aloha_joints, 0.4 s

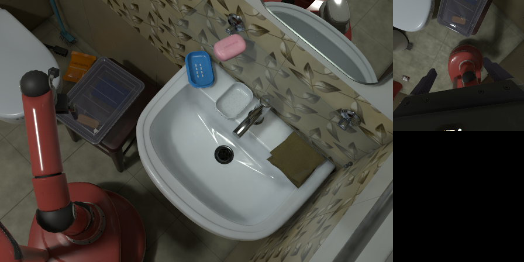R joints -13 -11 -6 82 -1 109 7, 337 26 813, 0 0 -100, 0 -100 0, 110. Torso joints 72. Camera -131 -268 2046, 32 -11 -94, -4 -99 10
[-0.234, -0.198, -0.106, 1.432, -0.022, 1.907, 0.123, 1.00, 0.072]

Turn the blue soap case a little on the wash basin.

[-0.235, -0.200, -0.107, 1.439, -0.023, 1.902, 0.123, 1.00, 0.082]
